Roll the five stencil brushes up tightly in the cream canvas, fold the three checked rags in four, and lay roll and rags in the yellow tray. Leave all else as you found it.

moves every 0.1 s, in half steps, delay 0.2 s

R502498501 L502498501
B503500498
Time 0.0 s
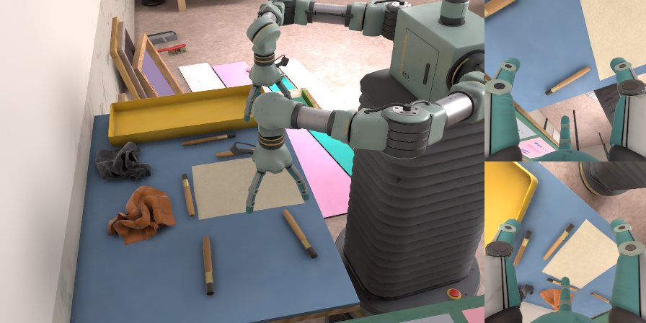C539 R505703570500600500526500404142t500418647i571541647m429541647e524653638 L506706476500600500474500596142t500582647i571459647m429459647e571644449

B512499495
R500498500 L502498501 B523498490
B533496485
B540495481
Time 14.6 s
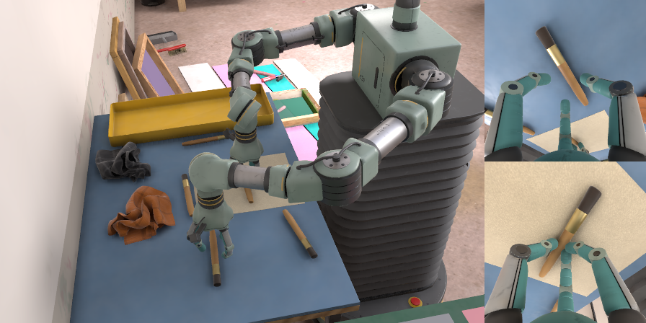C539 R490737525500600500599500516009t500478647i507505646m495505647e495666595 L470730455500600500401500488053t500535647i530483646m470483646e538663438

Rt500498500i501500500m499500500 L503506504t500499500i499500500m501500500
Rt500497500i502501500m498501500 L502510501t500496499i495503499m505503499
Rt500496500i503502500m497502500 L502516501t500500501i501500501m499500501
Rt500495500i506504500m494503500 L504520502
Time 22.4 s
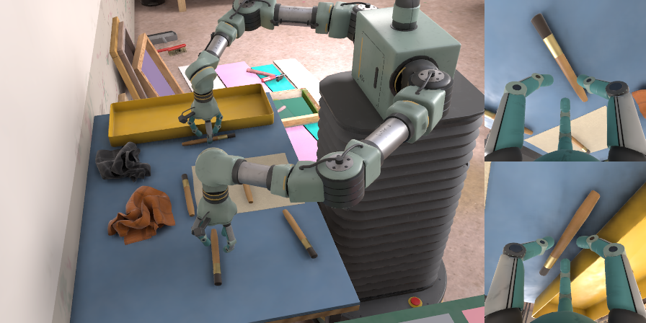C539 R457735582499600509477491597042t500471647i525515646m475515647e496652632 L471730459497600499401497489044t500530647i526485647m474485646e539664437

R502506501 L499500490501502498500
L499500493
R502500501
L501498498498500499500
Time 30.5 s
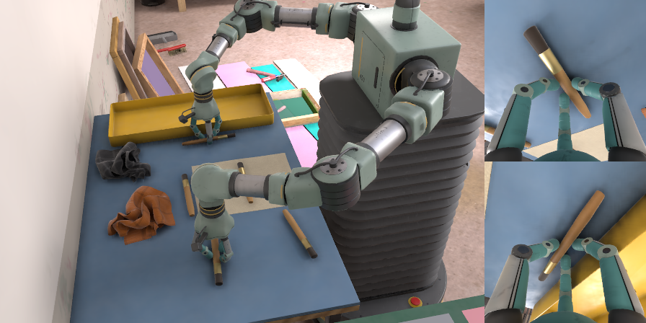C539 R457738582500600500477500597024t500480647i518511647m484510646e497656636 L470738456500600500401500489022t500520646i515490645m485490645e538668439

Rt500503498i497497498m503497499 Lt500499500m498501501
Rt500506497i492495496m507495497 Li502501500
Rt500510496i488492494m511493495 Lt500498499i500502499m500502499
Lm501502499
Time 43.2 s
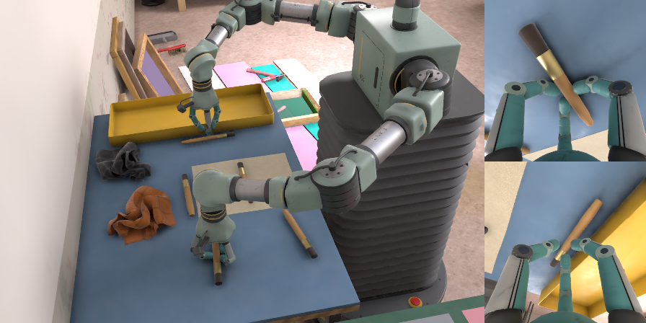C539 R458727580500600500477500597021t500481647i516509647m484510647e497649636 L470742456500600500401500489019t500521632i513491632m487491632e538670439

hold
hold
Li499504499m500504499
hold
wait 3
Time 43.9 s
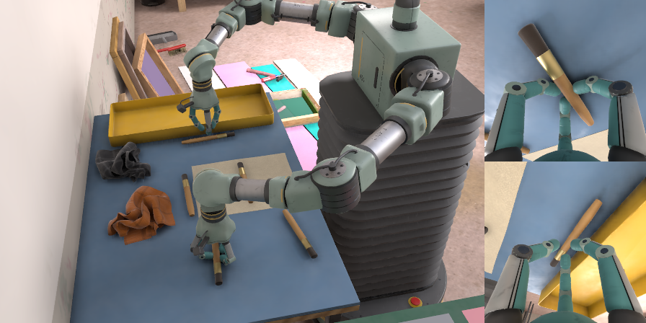C539 R458727580500600500477500597021t500481647i516509647m484510647e497649636 L470742456500600500401500489019t500521632i513492632m486492632e538670439

hold
L502496501
L502494501
L502490501
L504486502
L504480502
L504478502i498502498m503502498
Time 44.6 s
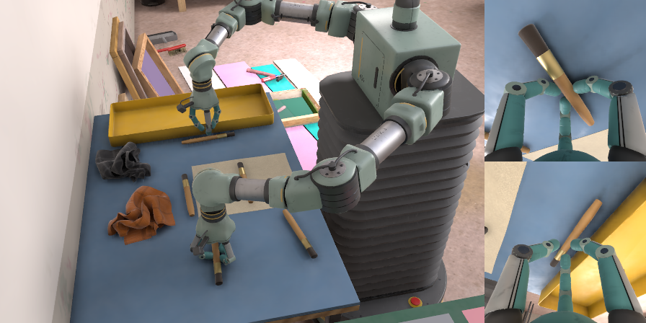C539 R458727580500600500477500597021t500481647i516509647m484510647e497649636 L470742456500600500401500489020t500522633i513492632m486492632e538670439

L502476501
L502476501
L502476501
L502478501
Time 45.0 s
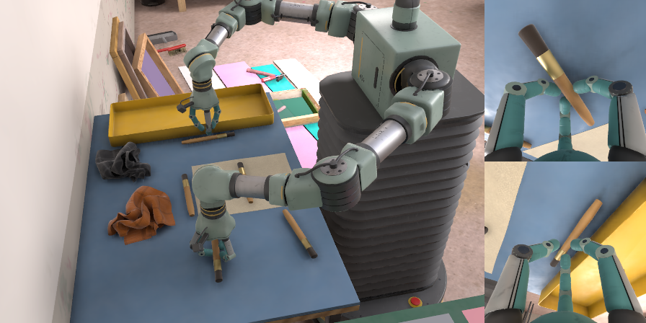C539 R458727580500600500477500597021t500481647i516509647m484510647e497649636 L470739456500600500401500489019t500522633i512492632m487492631e538668439

L504480502
L504482502
L504486502
L502488501
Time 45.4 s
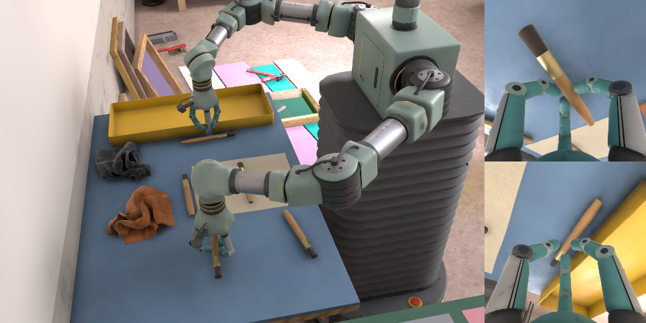C539 R458727580500600500477500597021t500481647i516509647m484510647e497649636 L470735456500600500401500489018t500522633i512492631m487492631e538666439

hold
hold
hold
R504498502502500501500t500496500i504502500m496502500 L506496510501500503500
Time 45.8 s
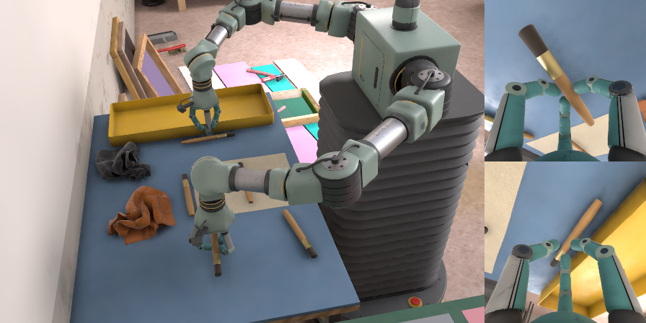C539 R458727580500600500477500597021t500481647i516509647m484510647e497649636 L470733456500600500401500489018t500522633i512492631m487492631e538665438

R503498504t500492500i508505500m492504500 L508496518500500504500
R503498504506500501500i507504500 L513494530499500506500
R502496505508500502500 L516494541499500511500
R501498507511502501500 L519494552498498512500
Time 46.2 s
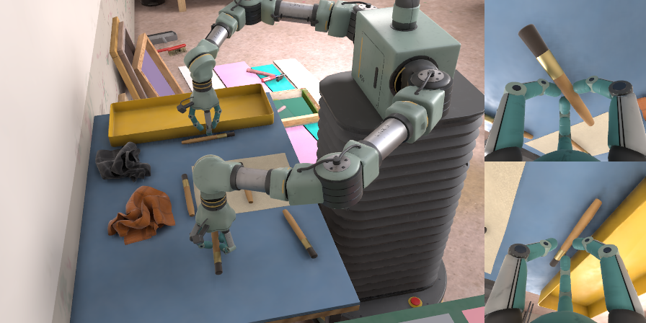C539 R458727580500600501477499597032t500475647i521512647m479512647e497649635 L471733458499600500401499489018t500522633i512492631m487492631e539665438

R501498507511502501500 L522494555499498513500
R501500507511502501500 L521492557499498515500
R500498509510502503500 L520492559499498515500
R501498510511500504500 L522494560497498514500
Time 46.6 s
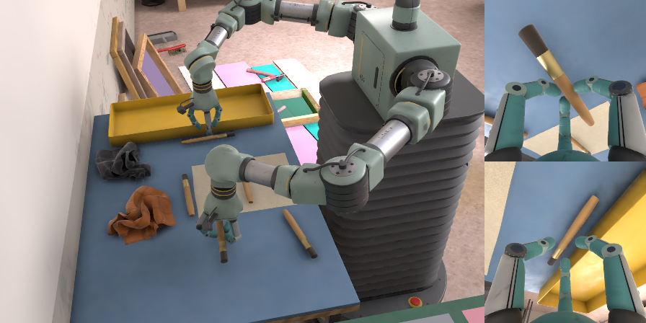C539 R457727581499600507478493597038t500473647i524514647m476514647e497647633 L474733467491600499401491488018t500522633i512492631m487492631e541666435

R501498510512500502500 L522494560498498512500
R502500508511500501500 L522494560499498513500
R501500507511502501500 L522494560499500513500
R502500505508502502500 L522496560499500515500
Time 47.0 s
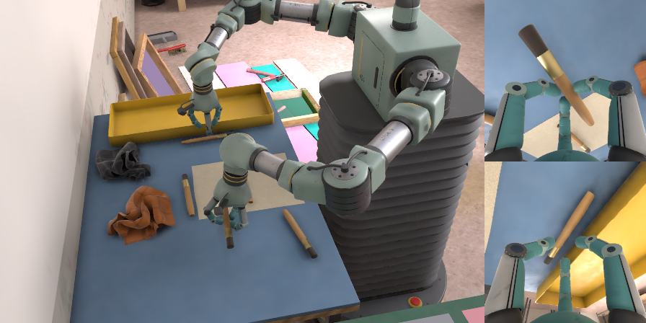C539 R457727583498599514479486597038t500473647i524514647m476514647e496646631 L477732477482598497402482487018t500522633i512492631m487492631e542667435

R501500503 L522498560499498515500
R503502504502500501500 L523500558499498515500
R503504504 L522500560498498512500
R504504502 L522500560497498514500
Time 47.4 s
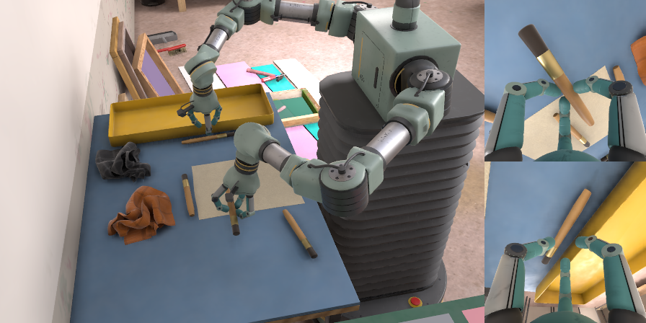C539 R457727583497598518480481596038t500473647i524514647m476514647e496645628 L480732488473596496405473486018t500522633i512492631m487492631e541669436

R502504501 L522500560499498515500
R502504501 L523500558499500515500
R502504501 L521500557499500513500
R502504501 L520502559499498513500
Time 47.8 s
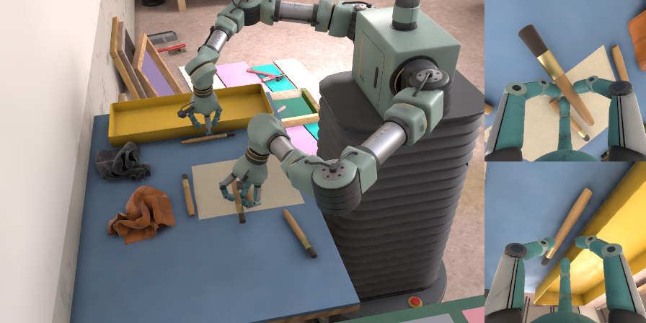C539 R457728584497598519480481596038t500473647i524514647m476514647e496646628 L483732497466594495407465486018t500522633i512492631m487492631e538671439

R502504501 L522502560499498515500e466504541
R502504501 L522502560499498515500e463490543
L522500560497498514500e452464554
R504502500 L522500560497498514500e445436563
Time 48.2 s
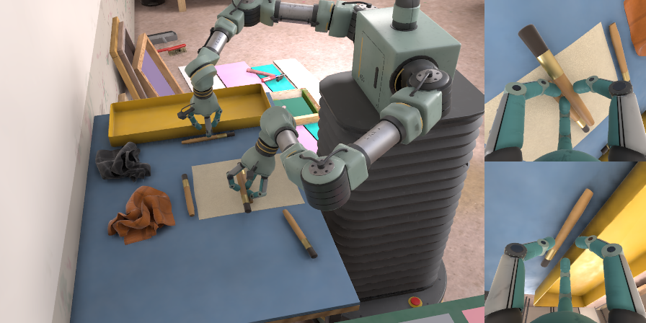C539 R457730584497598519480481596038t500473647i524514647m476514647e496647628 L487733507458590494411457485018t500522633i512492631m487492631e534673445

R504504500 L522500560499500515500e441412579
R502506501 L521502557499500513500e443400596
R502510501 L520506554499498513500e446400612
R502516501 L516516541500498509500e458420609
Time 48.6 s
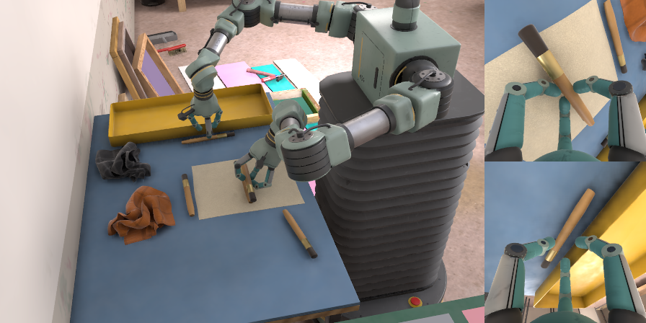C539 R457731584497598519479481596038t500473647i524514647m476514647e496648628 L490733519448585492416448485018t500522633i512492631m487492631e524663456

R503522499 L511524526499498506500e470440593
R503524499 L508526511e482466566
R503518499 L505520503e490480543
R503510499 L503512499e496492520
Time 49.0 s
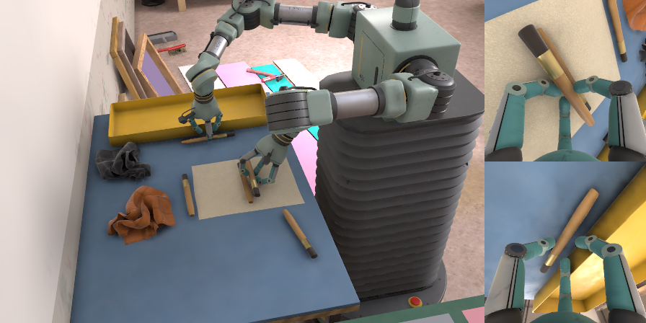C539 R457734584497598519479481596038t500473647i524514647m476514647e495650628 L492737526444582491419443485018t500522633i512492631m487492631e516647475

Le499498506
hold
hold
hold
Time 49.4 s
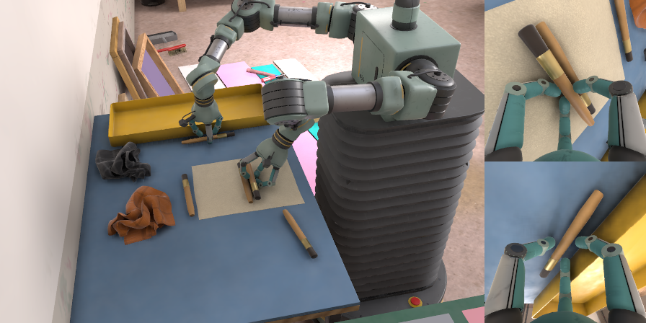C539 R457737584497598519479481596038t500473647i524514647m476514647e495651627 L493739526444582491419443485018t500522633i512492631m487492631e515644481

hold
hold
R503496499 L502498496
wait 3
R504498497498500499500 Lm501502499
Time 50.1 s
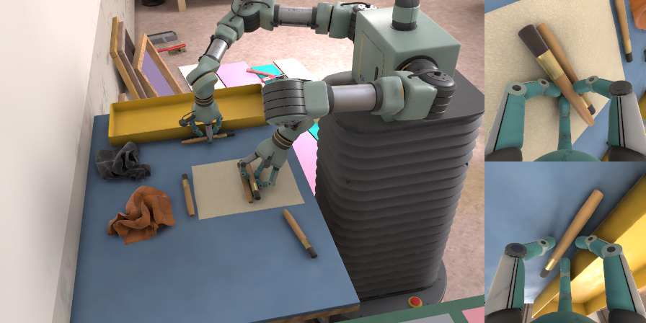C539 R457736584497598519480481596038t500473647i524514647m476514647e495651627 L492739526444582491419443485018t500522633i512492631m487492631e515644481

R504498497496500500500 Lt500498498i502500499m498500500
R503500495494500499500 Lt500503500i508497501m493497501
R503500495491500500500 Lt500506500i512495502m489495502
R504500493489500499500 L501496498t500506500i511495502m489495502
R504500493487500499500 Lm494497501
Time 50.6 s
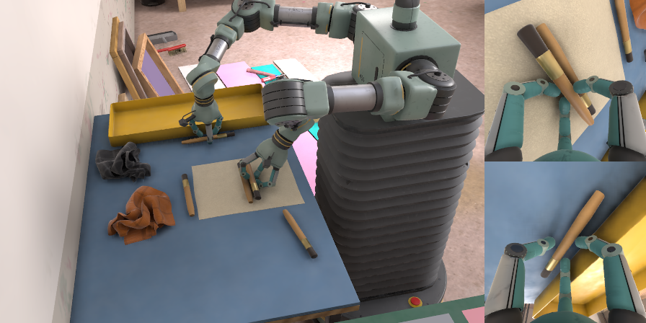C539 R457737583497599516479483596038t500473647i524514647m476514647e495652628 L493739526444582491419443485022t500523633i514491631m485491631e515644480

R504502493486500497500 Lt500501500i503498500
R503502495486500497500 L502496501
R503502495488500498500
R504500497489500499500
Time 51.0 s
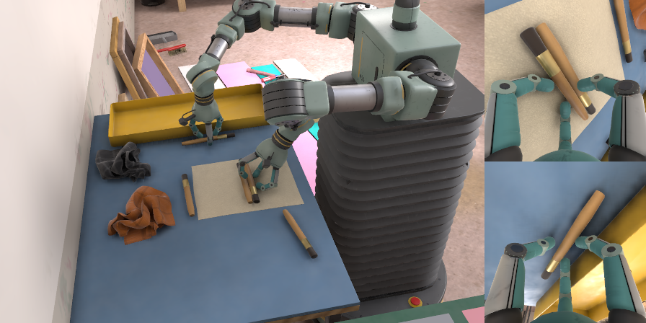C539 R457737582498600509479491597038t500473647i524514647m476514647e496654631 L492739526444582491419443485040t500528633i524486633m476486633e515644480

R504500497491500500500
R504498497494500499500
hold
hold
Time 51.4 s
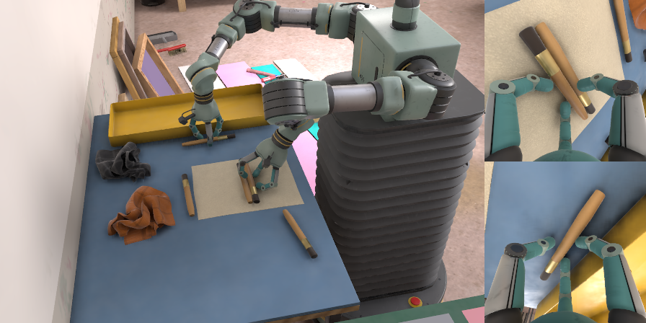C539 R457738581500600502479498598038t500473647i524514647m476514647e497655634 L492739526444582491419443485040t500528633i525486633m476486633e515644480

hold
Rt500505500i495497500m505497500 L504486497t500501500i501499500m499499500
R503498499 L508472498
Rt500505500i495497500m505497500 L512456495
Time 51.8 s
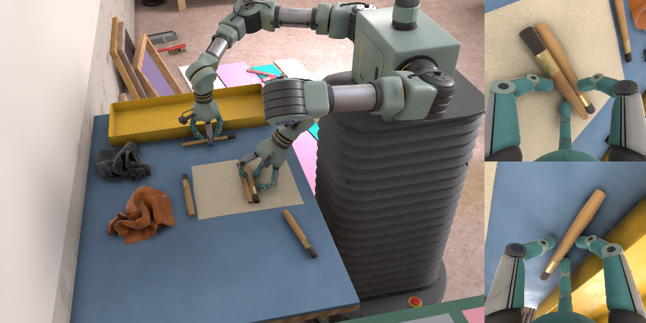C539 R458738581500600501479499598038t500473647i524514647m476514647e497656635 L492739526444582491419443485040t500528633i525486633m476486633e515644480

R503500499t500505500i495497500m505497500 L517448489502500496500e516456475
Rt500505500i495497500m505497500 L525456468503498490500e525458450
Rt500500499i495497500m505497500 L533470445507496483500e537468424
Rt500499499i494496499m506496499 L538482432507494479500
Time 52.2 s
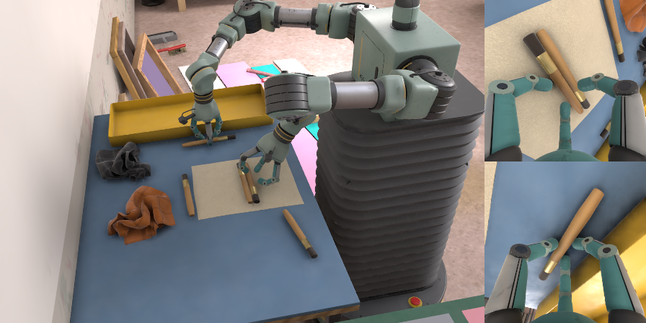C539 R457738581500600501479499598026t500479647i518511647m482511647e497656635 L494733525444582491419443485043t500529633i526485633m475485633e516639479

R503500499500500500500i494496499m506496499 L539486425508494477500
Ri494496499m505496499 L540490426506494476500
Rt500501500m505496500 L539490425506494476500e561500401
Ri495496500m505496500 L539492428506494476500e565510403
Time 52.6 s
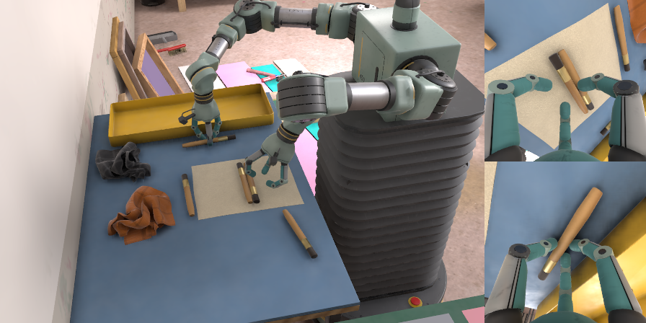C539 R457738581500600501479499598020t500477647i513508647m487508647e497656635 L500729515454589493414454480043t500529633i526485633m475485633e523633464

Ri495496499m505496499 L539494428506492476500e569520403
Ri495496499m506496499 L539500428505492478500e569528412
Rt500504498i497497498m503497498 L539504428505494478500e571534416
Rt500507497i494495496m506495496 L541508429505494478500e571536425
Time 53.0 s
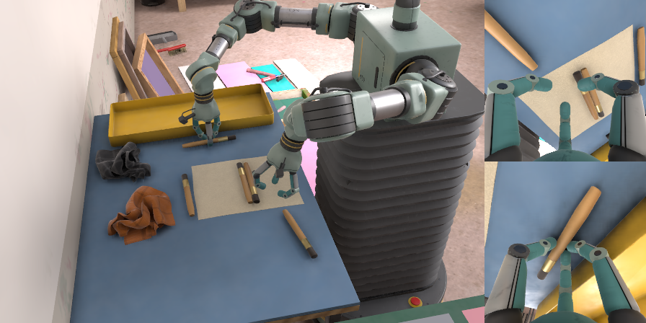C539 R458738581500600500479500598015t500475648i509506648m491506648e497656635 L507728501468595495409468475043t500529633i526485633m475485633e535634446

Rt500511496i490493493m510493493 L540510431505494478500e572538432
R502500501t500512496i489493493m511492493 L542512432504494477500e569538440
L542512432504494477500e567538448
L539516433504494477500e564536453
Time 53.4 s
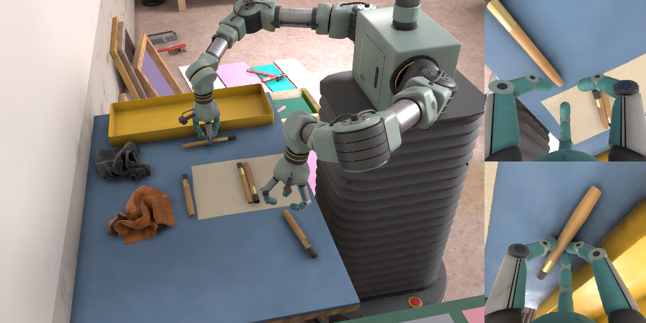C539 R458738581500600500479500598011t500476647i506505646m494505647e497656635 L514729489482598498406482471043t500529633i526485633m475485633e548640432

L536522438503494479500e554534464
L526534457501496485500e529530480
L517542477e506526494
L506540494499498497500
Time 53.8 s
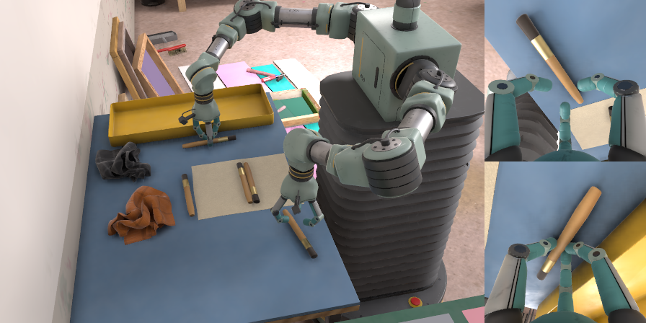C539 R458738580500600500479500598010t500476647i506505646m494505646e497656635 L522733476496600500406496467043t500529633i526485633m475485633e560647423

L503532499
L501518503500500500500
hold
hold
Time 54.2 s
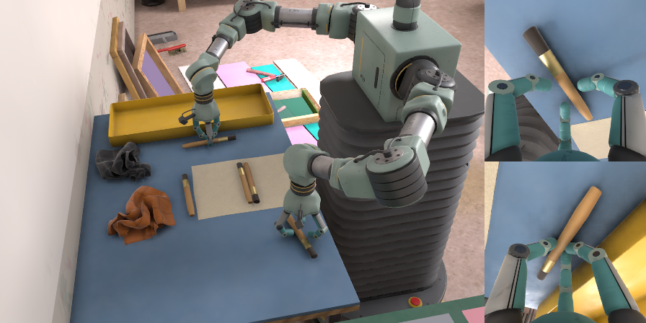C539 R458738580500600500479500598010t500476647i506505646m494505646e497656635 L523740473499600500406500465043t500529633i526485633m475485633e561651422

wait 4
L501496503
hold
hold
L501498503
hold
L501500503
L502500501
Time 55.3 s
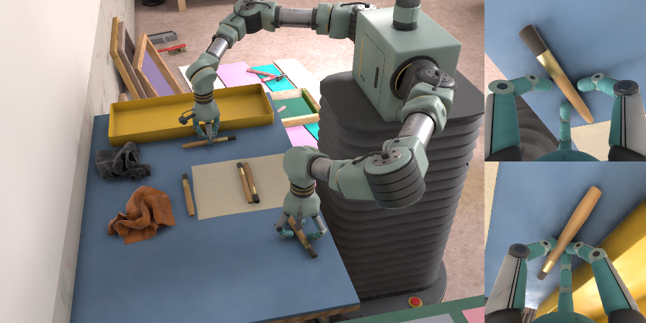C539 R458738580500600500479500598010t500476647i506505646m494505646e497656635 L523741473499600500406500466043t500529633i526485633m475485633e561651422

L502500501
hold
hold
hold
Lt500494500i496503500m505503500
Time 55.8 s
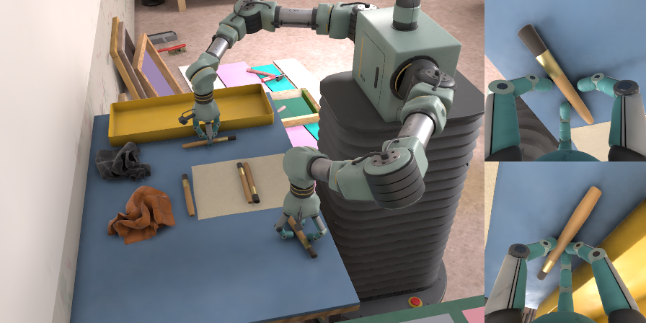C539 R458738580500600500479500598010t500476647i506505646m494505646e497656635 L523742473499600500406500466043t500529633i526485633m475485633e561652422

hold
Li496503500
Lt500497500i496502500m505503500
Lt500497500i496502500m505503500
Li496502500m505503500
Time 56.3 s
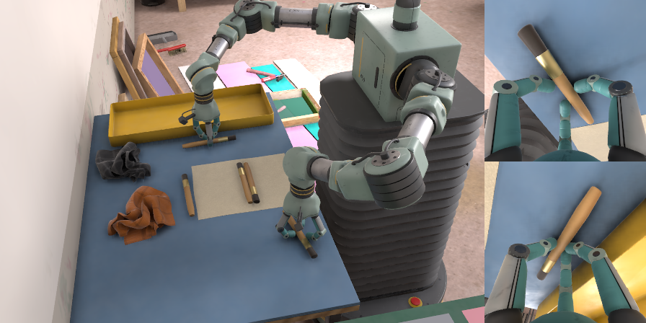C539 R458738580500600500479500598010t500476647i506505646m494505646e497656635 L523742473499600500406500466032t500523633i522488633m480488633e561652422

Lt500501500i496502500m505503500
Li496503500m500500499
L501500503i496503500
Li495503500
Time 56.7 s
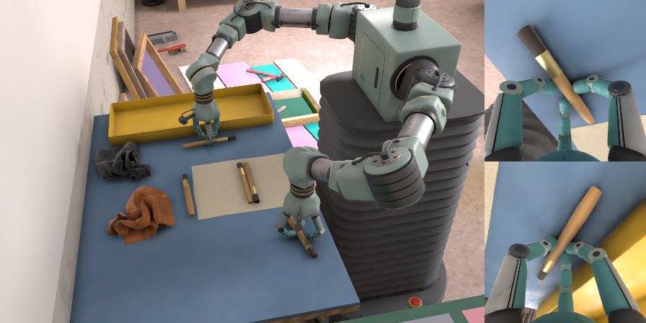C539 R458738580500600500479500598010t500476647i506505646m494505646e497656635 L523742473499600500406500466024t500523633i517490633m485491633e561652422

L501502503
Lt500498499i499501499m500501500
Lt500496498i498502498m503503498
Lt500495498i497503497m505503498
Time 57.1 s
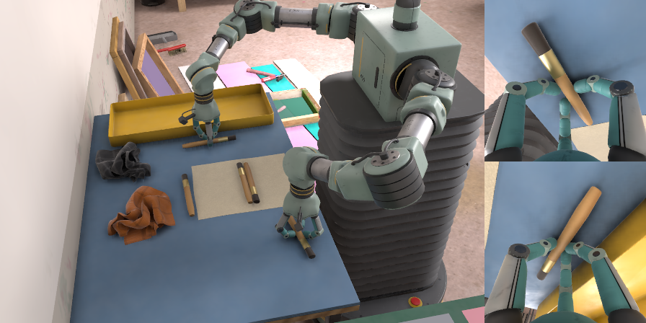C539 R458738580500600500479500598010t500476647i506505646m494505646e497656635 L523742473499600500406500466023t500523633i513492633m483490632e560652422

L504500502
hold
Lm501502499
hold
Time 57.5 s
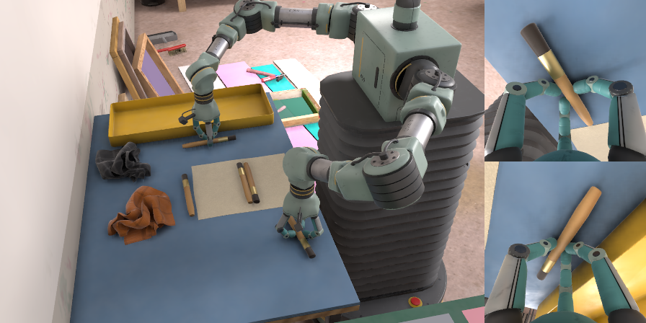C539 R458738580500600500479500598010t500476647i506505646m494505646e497656635 L523742474499600500406499466019t500522632i512492632m487491631e560652422

hold
L502500501
hold
hold
Li499504499
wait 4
Lm500503500
hold
hold
R501498503 L502496501
R501494503 L502494501
R501490503 L502490501
